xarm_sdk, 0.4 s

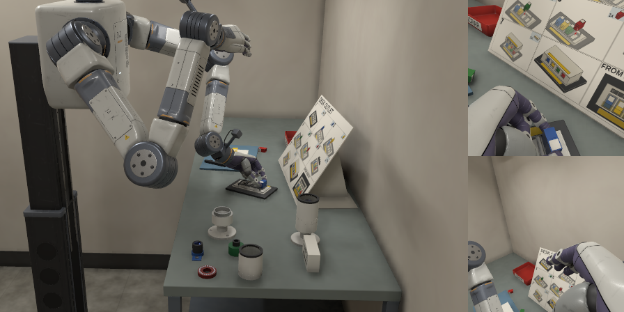R 404 -67 493, -20 75 -63, 84 46 29, 96, tips 15 -12 123, 21 106 124, 4 106 125, -13 107 122, -28 104 102. L 535 146 34, 58 -34 -74, -49 -87 1, 12, tips 16 -28 123, 16 -66 125, 6 -45 63, -10 -42 56, -22 -42 51. Base. Camera 447 -1429 700, 0 94 -34, 100 1 2
right.set_servo_cartesian([403.6, -67.1, 493.2, 155.5, -46.4, 137.1])
right.set_gripper_position(850)
right.move_thumb(14.9, -12.0, 123.1)
right.move_index(21.1, 105.6, 124.2)
right.move_middle(3.9, 106.3, 125.3)
right.move_ring(-12.6, 106.7, 121.6)
right.move_little(-28.1, 104.4, 102.2)
left.set_servo_cartesian([535.0, 145.8, 34.1, 179.0, -42.2, -28.9])
left.set_gripper_position(111)
left.move_thumb(16.5, -28.0, 123.4)
left.move_index(15.5, -65.9, 124.6)
left.move_middle(6.4, -45.1, 63.0)
left.move_ring(-10.5, -42.5, 56.1)
left.move_little(-22.1, -42.0, 51.0)
base.move(0.0, 0.0, 0.0)

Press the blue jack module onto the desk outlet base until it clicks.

right.set_servo_cartesian([405.4, -66.8, 492.7, 155.6, -46.4, 137.0])
left.set_servo_cartesian([536.1, 145.4, 14.3, 178.7, -41.7, -28.8])
left.set_gripper_position(2)
left.move_thumb(19.8, -68.4, 104.7)
left.move_index(22.5, -27.9, 105.6)
left.move_middle(6.4, -44.4, 63.0)
left.move_ring(-10.6, -42.7, 55.8)
left.move_little(-21.7, -42.0, 51.0)
